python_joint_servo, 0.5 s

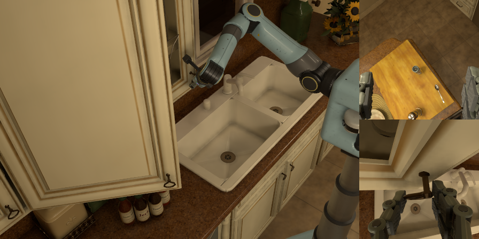R joints -2 120 109 83 -112 -80, 284 -624 1454, -35 -65 -68, -92 8 39, 35. L joints 22 121 78 -46 80 -49, 390 573 1656, 64 -19 -75, -55 -79 -28, 104. Torso joints 688. Camera 1219 226 2442, -51 -52 -69, -67 74 -7
right.servo_j([-0.042, 2.087, 1.905, 1.455, -1.956, -1.403])
right.gripper.move(0.035)
left.servo_j([0.391, 2.111, 1.369, -0.798, 1.395, -0.857])
left.gripper.move(0.104)
torso.move(0.688)

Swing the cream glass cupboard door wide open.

right.servo_j([-0.168, 2.304, 1.918, 1.689, -1.811, -1.102])
right.gripper.move(0.000)
left.servo_j([0.390, 2.112, 1.368, -0.797, 1.395, -0.857])
